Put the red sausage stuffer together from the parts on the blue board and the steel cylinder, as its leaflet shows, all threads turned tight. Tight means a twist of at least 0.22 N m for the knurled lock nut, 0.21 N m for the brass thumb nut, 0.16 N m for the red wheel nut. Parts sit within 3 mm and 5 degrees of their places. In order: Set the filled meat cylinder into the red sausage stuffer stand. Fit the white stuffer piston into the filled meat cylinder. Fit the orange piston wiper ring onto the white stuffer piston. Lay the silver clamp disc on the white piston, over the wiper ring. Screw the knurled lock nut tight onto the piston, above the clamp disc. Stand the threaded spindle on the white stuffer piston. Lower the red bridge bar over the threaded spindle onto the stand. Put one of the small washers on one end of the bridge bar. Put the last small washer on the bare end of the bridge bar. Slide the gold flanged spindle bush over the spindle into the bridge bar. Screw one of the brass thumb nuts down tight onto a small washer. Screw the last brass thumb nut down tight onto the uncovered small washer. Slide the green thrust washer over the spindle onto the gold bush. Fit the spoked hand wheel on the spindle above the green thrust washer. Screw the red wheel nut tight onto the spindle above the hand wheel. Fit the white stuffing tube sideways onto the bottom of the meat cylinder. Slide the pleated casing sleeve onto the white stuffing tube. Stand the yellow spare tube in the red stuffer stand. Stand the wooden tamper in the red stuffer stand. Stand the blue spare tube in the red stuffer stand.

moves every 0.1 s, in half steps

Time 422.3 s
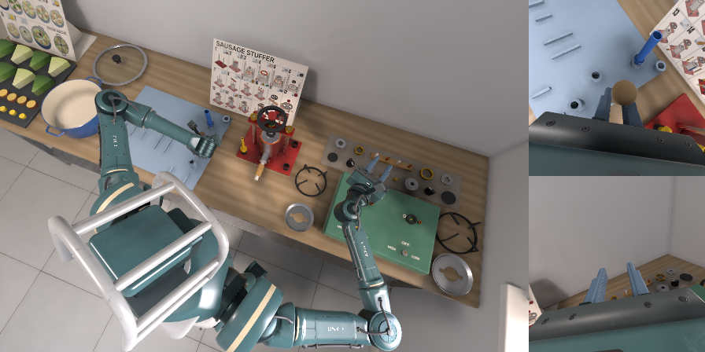C570 R599688332565510575575500434035e575686217 L442742379477581554592501538019e388667368

B505482500
B506478500
B507475500
B509471500
B509469500
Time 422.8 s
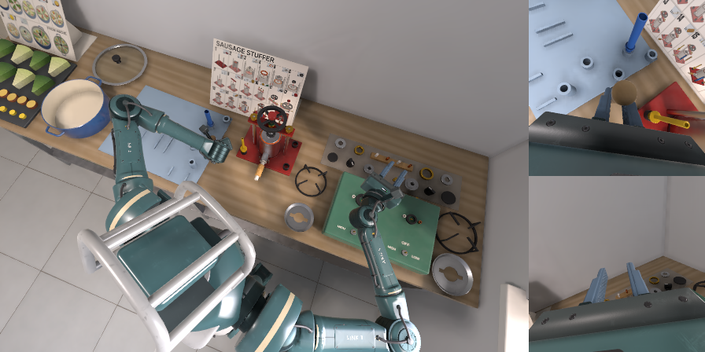C570 R610688327565510575575500434035e587686212 L453741374477581554592501538019e400667363

B510466500
B510465500
B511463500
B511462500
B511461499
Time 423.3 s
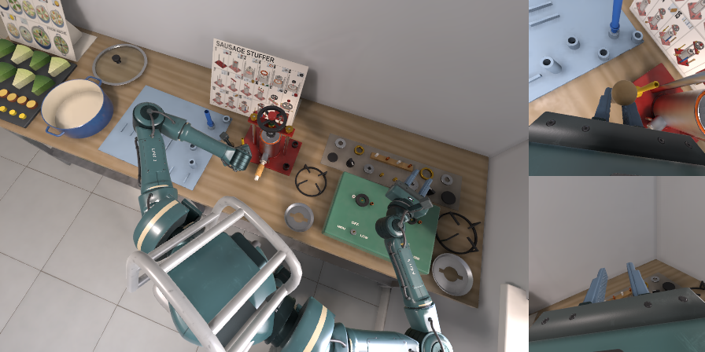C570 R629688320565510575575500434035e605686205 L472742367477581554592501538019e418667356

B511461499
B512461500
B511462500
B511463500
B510465500
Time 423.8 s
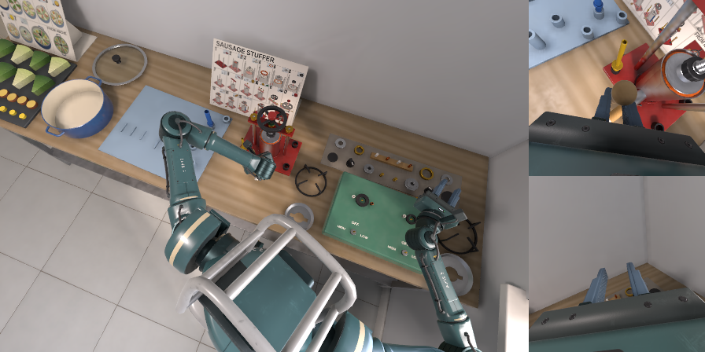C570 R649688312566510575575500434035e625686197 L492742359477581554592501538019e439667348

B510468500
B509470500
B508472500
B507475500
B506479500
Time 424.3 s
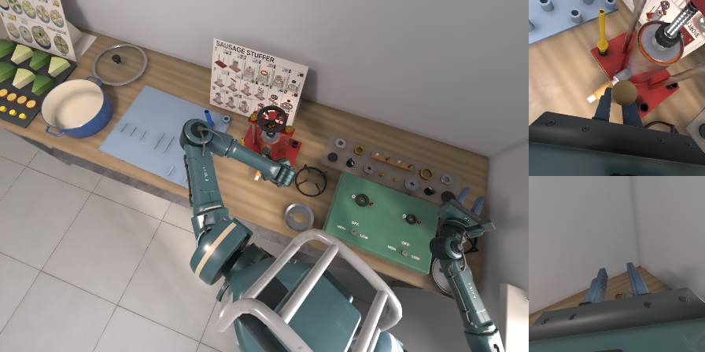C570 R663688306566510575575500434035e640686191 L507741354477581554592501538019e454667342

B505483500
B504486500
B503490500
hold
hold
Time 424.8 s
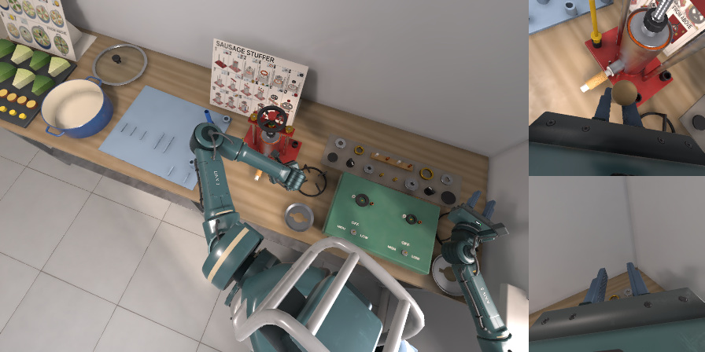C570 R671688303565510575575500434035e647686188 L514741351477581554592501538019e460667340

hold
hold
hold
L517492512499494499500
L532484525499486499500
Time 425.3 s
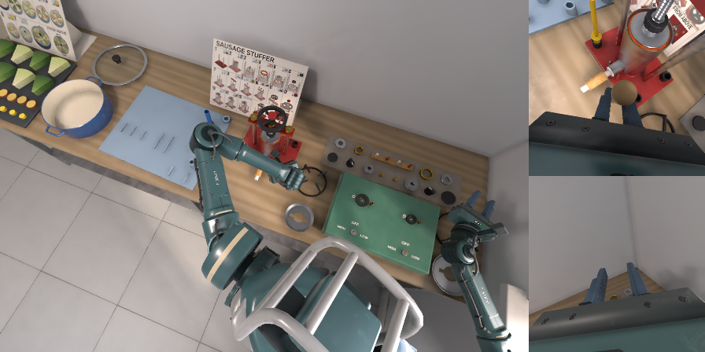C570 R671688303566510575575500434035e647686189 L515741352477581553592500540019e461667340

L553476538497478500500
L564470546499474499500
L573468552499472499500
L573466555499470499500
L572470558500468500500
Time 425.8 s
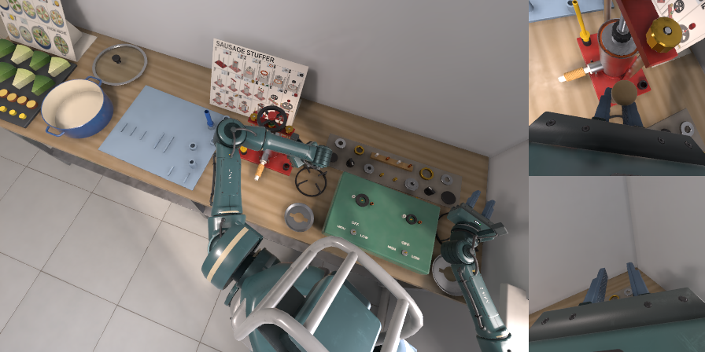C570 R671688303566510575575500434035e647686189 L531733365465582545579501561019e480664342

L570476564501468499500
L560494570503470500500
L547512574504472501500
L516540568504478501500
L488564559503486500500
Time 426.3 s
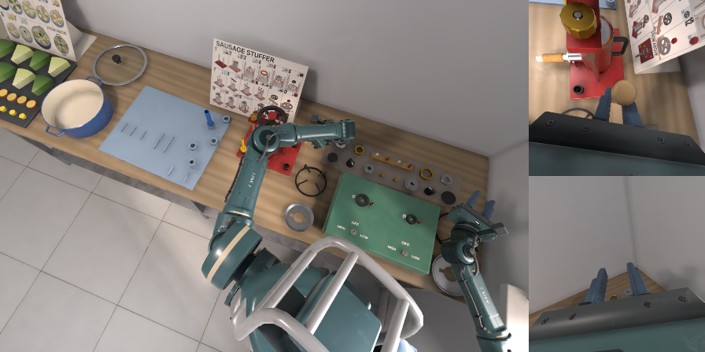C570 R671688303566510575575500434035e647686189 L545734382453581535560501580019e502670339

L469572546
L467564532
L476538518
L490514507
hold
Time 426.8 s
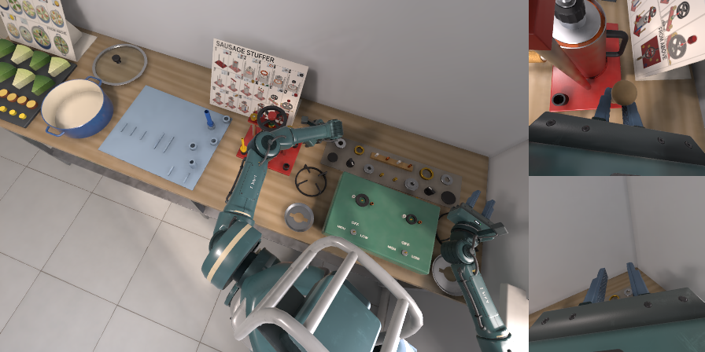C570 R671688304566510575575500434035e647686189 L539747390452581534558500581019e502677339

hold
L500508500510500513500
L500514497519500526500
L503518494523500533500
L501516496523500530500
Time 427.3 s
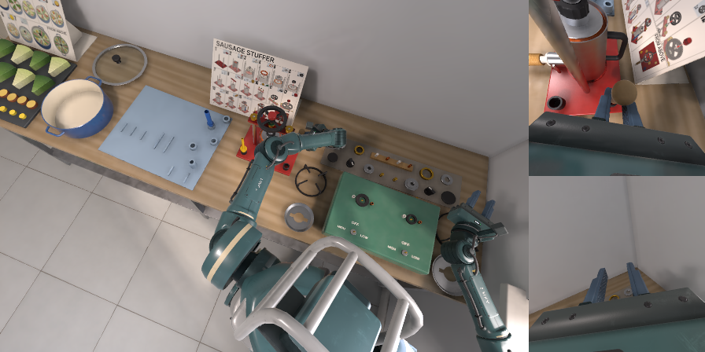C570 R671688303566510575575500434035e647686189 L539749389441569543558500581019e509681336

L500516497515500519500
L500512500
L500510500
L500510500
L500508500
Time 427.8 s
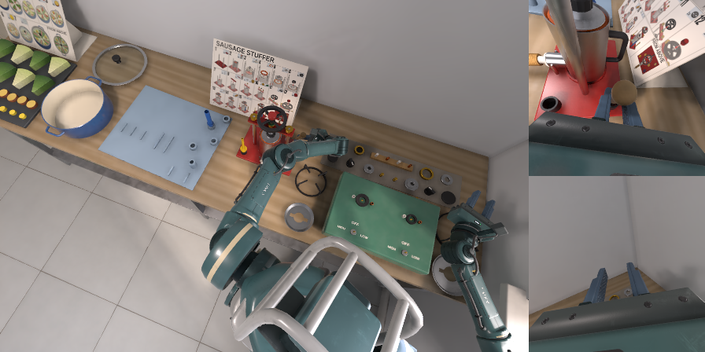C570 R671688303566510575575500434035e647686189 L539752389436560547558499581019e514685333

hold
hold
L501504499
L503502497
L506500497
L506500497
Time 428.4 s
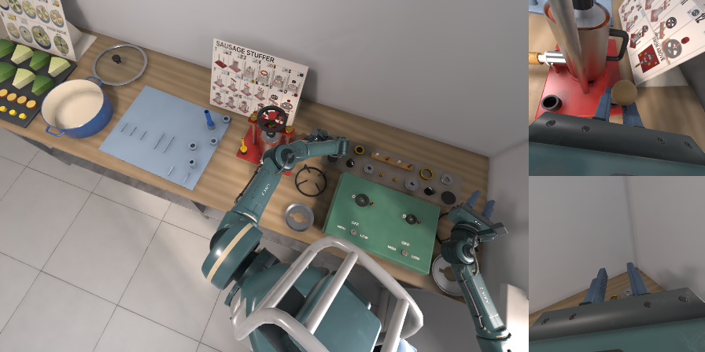C570 R671688304566510575575500434035e647686189 L540752388436561547558499581019e515685333

L506500494
L506502494
L506502497499500499500
L504504499496500496500
L500506500492500489500
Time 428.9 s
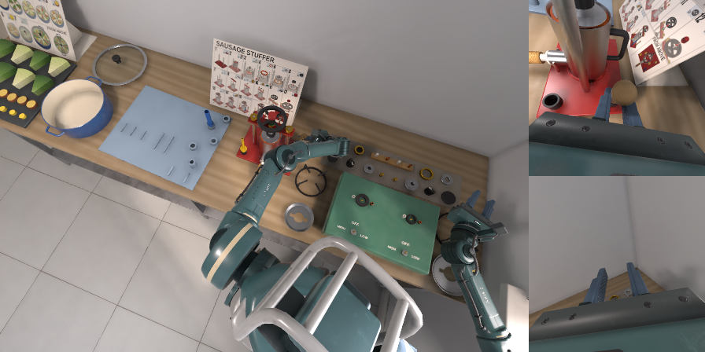C570 R671688303566510575575500434035e647686189 L540752388436561546558499581019e515685333

L499506501488502484500
L497504503486502483500
L497504503488500484500
L497504503488500484500
L496506504489500483500
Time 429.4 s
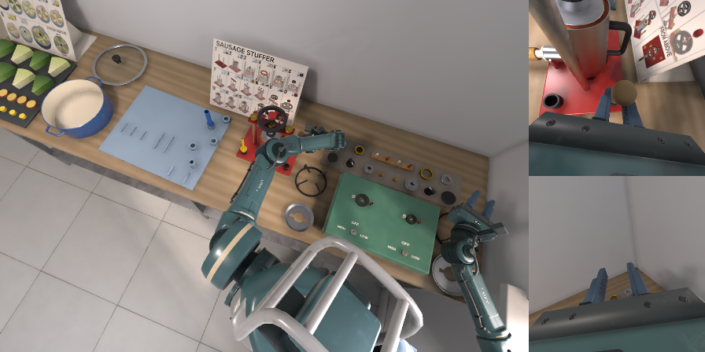C570 R671688303566510575575500434035e647686189 L539753389445573540558500581019e508682337

L496506504489500483500
L496504504489500486500
L497502503493500490500
hold
hold
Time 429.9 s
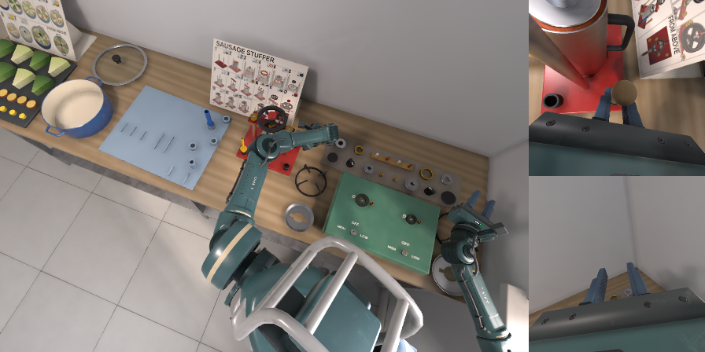C570 R671688303566510575575500434035e647686189 L538754390453582534558500581019e502681339

hold
L500506503
L499512501
L500514500
L500514500
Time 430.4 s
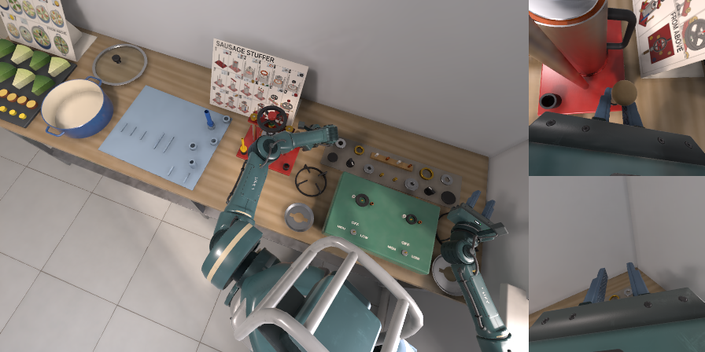C570 R671688303566510575575500434035e647686189 L538756390453581534558500581019e502682338

hold
hold
hold
L500504500500500500519
hold
hold
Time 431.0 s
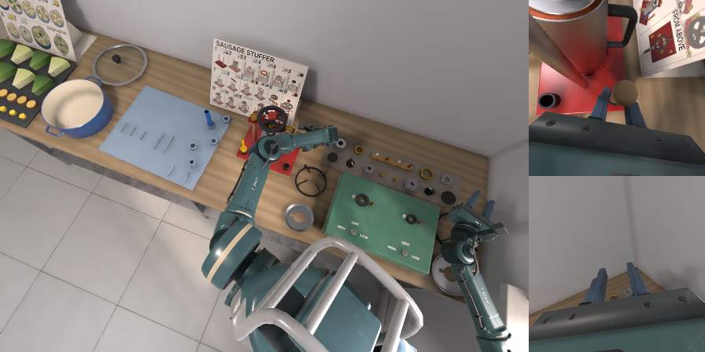C570 R671688303566510575575500434035e647686189 L538757390453581534558500581030e503683338

hold
L500496500
L507488496
L513476490
L521464485
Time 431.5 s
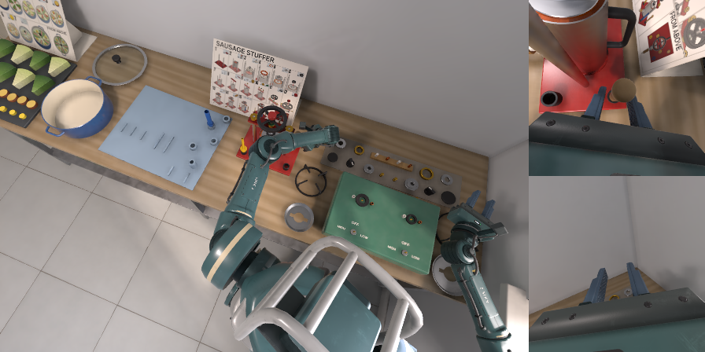C570 R671688304566510575575500434035e647686189 L539755389453581534558499581038e503681338

L526456481
L529452478
L526454481
L516472488
hold
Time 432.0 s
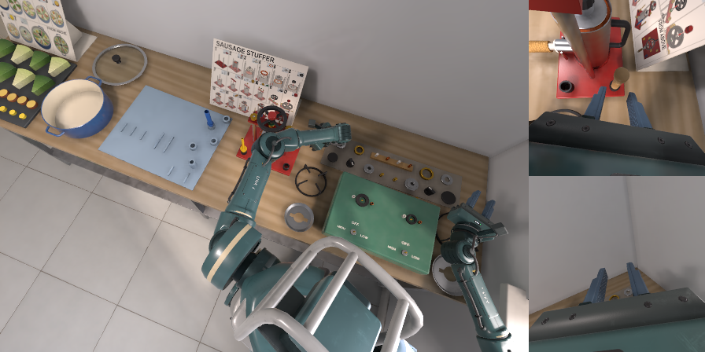C570 R671688303566510575575500434035e647686189 L545744384453581534558499581038e505676338

L500500500
hold
L503494497
L516468488
L530438477
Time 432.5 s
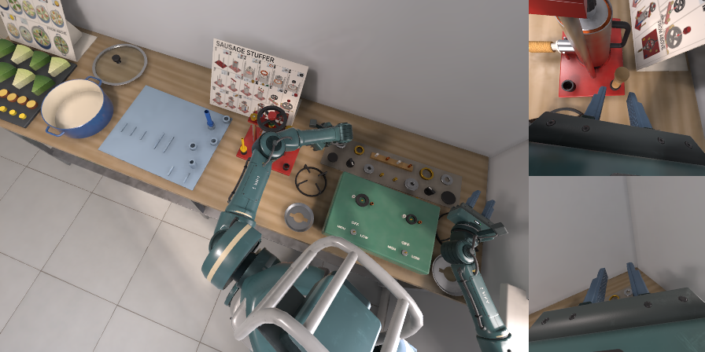C570 R671688304566510575575500434035e647686189 L546743384453581534558500581038e506675338

L533414468499500499500
L522400468
L498394477497500497500
L470398490496500496500e455434505
L441410502496500496500e433428506
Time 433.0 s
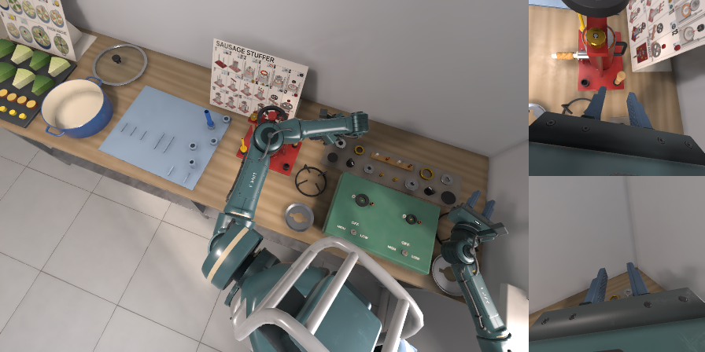C570 R671688304565510575575500434035e647686189 L549716377455583533559499581038e502660338

L422426511496500496500e416442506
L409440518494500494500e407462507
L402450525493500496500
L401454526494500494500
L401456526494502494500
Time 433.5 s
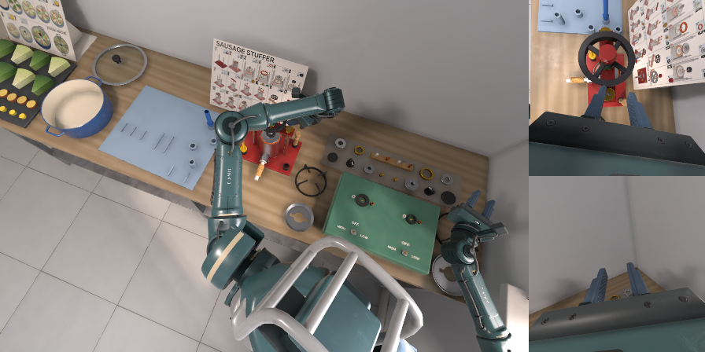C570 R671688304565510575575500434035e647686189 L525700382460587529559500581038e477650339

L401456526494502494500
L401456526496500496500
L401456526496500496500
L401456526494500494500
L399456525494500494500
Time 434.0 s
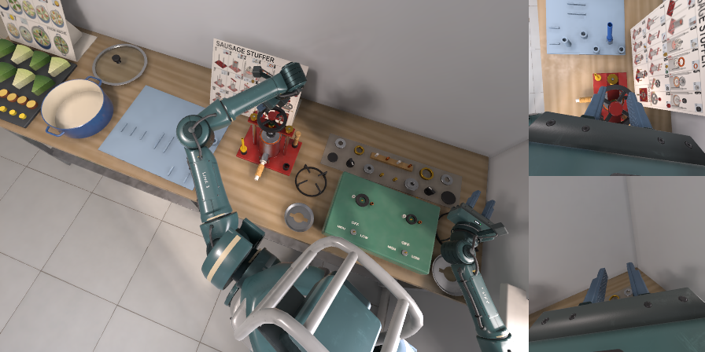C570 R671688303565510575575500434035e647686189 L499688389465590526560500580038e455650335

L401458526497500494500
L398468529496500496500
L395480532494500494500
L396502533494500494500e457514481
L400524535497500494500e459516481
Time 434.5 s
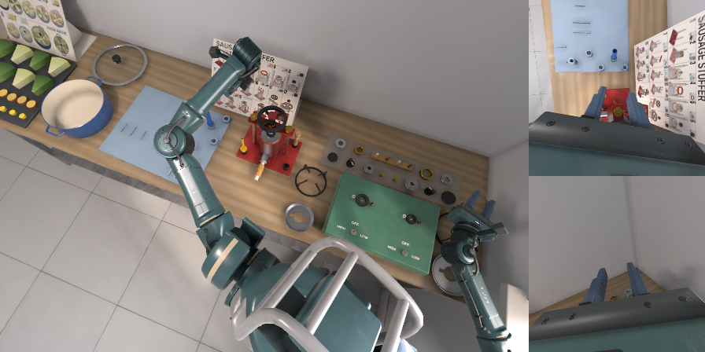C570 R671688303565510575575500434035e647686189 L474681396470593522560500580038e442653330

L414552535e468530490
L427574534499500499500e473536492
L444592532
L457598527
L466604525
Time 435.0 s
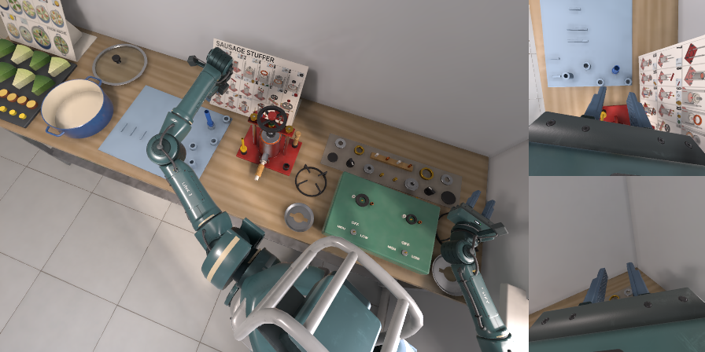C570 R671688303566510575575500434035e647686189 L453701405472594520560501580038e435662328

L468606525
L470608523
L470606523
L473596521
L478578518
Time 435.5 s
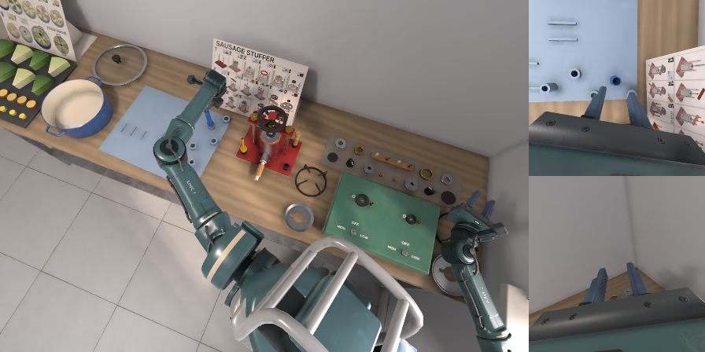C570 R671688303566510575575500434035e647686189 L445729411472594520560501580038e437668329

L490546510
hold
L500500500
hold
L500502500
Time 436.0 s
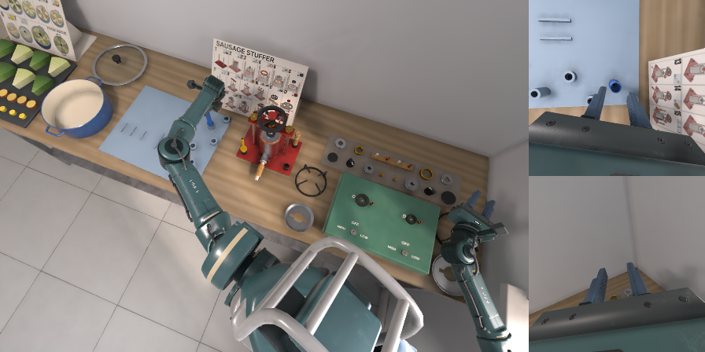C570 R671688303566510575575500434035e647686189 L443735412472594521560501580038e438670330

L496518501
L490534501501500499500
L487542504
L487542507
L490536507
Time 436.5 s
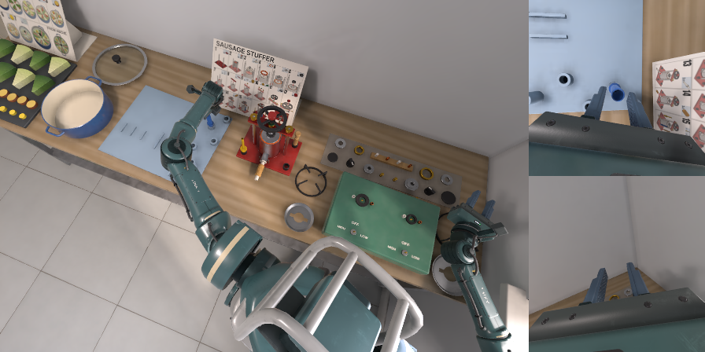C570 R671688303566510575575500434035e647686189 L441743413473594521560500580038e439672331

L493526507
hold
hold
L500500500
L499500499500500500462
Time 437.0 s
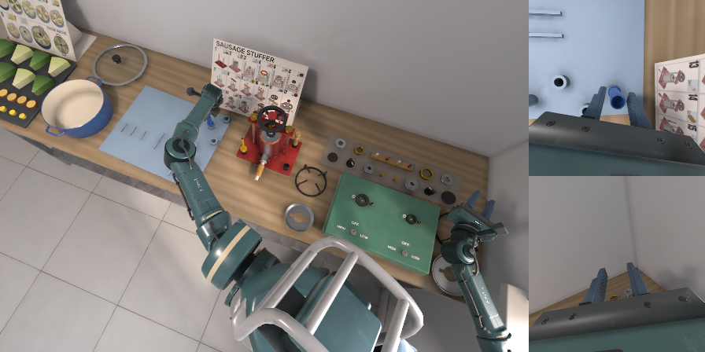C570 R671688303566510575575500434035e647686189 L440746414473594521560500580038e440674332

hold
L500500500
hold
hold
hold
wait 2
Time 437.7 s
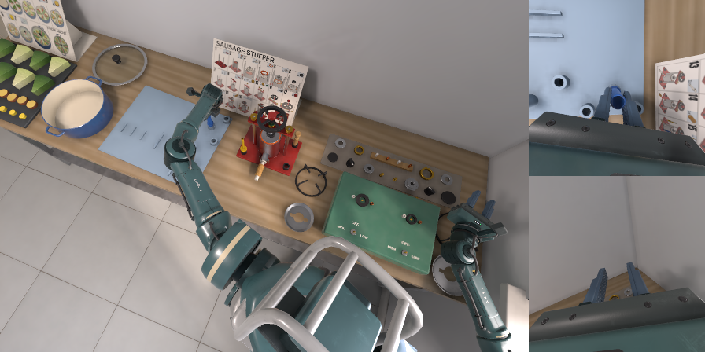C570 R671688303566510575575500434035e647686189 L440746414473594521560500580020e440674332

L500476500
L500448500
L500420500
L500402500
L499392499e492468491
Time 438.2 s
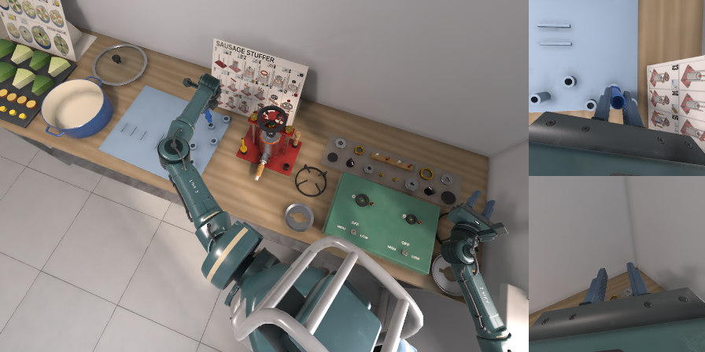C570 R671688303566510575575500434035e647686189 L440731414473594521561499580020e437670330

L499390499e499466496
L503390497
L507392496499502501500
L516394490
L527398482500502500500
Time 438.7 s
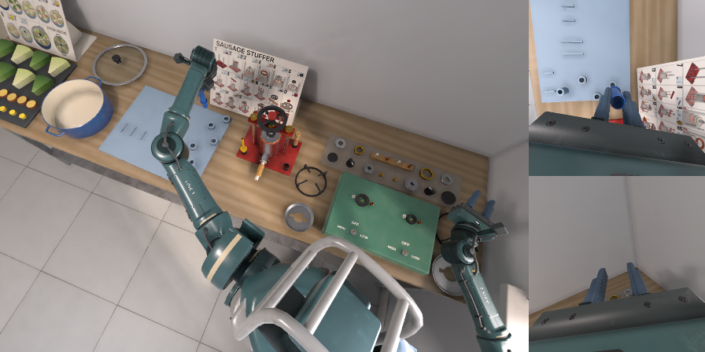C570 R671688304566510575575500434035e647686189 L441702413473594521561500579020e438661329

L543406470500502500500
L556418460500502500500
L569436450500504500500
L577452445499506501500
L585468441497506500500e501484496
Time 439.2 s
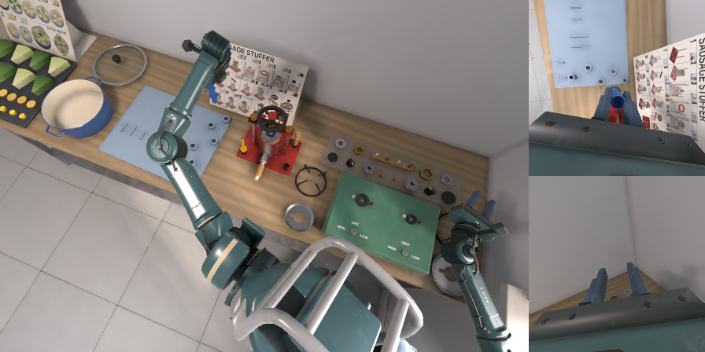C570 R671688303566510575575500434035e647686189 L455683403474594523563499577020e438656328

L590480438499506499500
L592488437499506499500
L592494437
L593496438497504500500
L593494438499506499500e525472506
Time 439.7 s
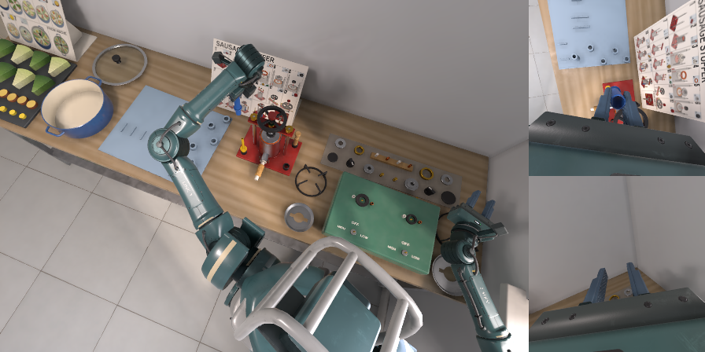C570 R671688304566510575575500434035e647686189 L481678385475594524567500574020e440653329

L592494437499506499500e528456501
L593494435499506499500e534452501
L592494437499506499500e542456504
L593494438499506499500e548452501
L592494437500506500500e555452500
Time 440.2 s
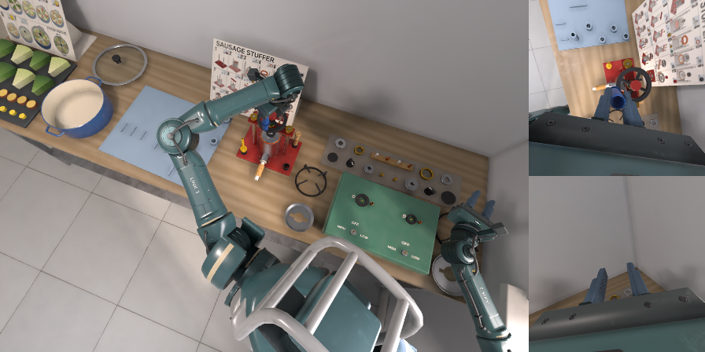C570 R671688304566510575575500434035e647686189 L505676369477594525571499570020e450641329

L590494438500506500500e559460501
L590500438499506499500e564468503
L590510441499506499500
L586532448499506499500
L576556458499506499500
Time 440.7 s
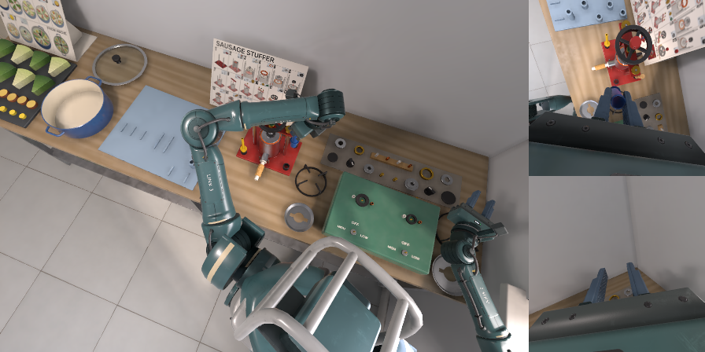C570 R671688303566510575575500434035e647686189 L529678353478594526575499566020e467633330

L548582478499506499500
L523598500e518528519
L498606518e500536520
L484606527e488548522
L477604531e481556524
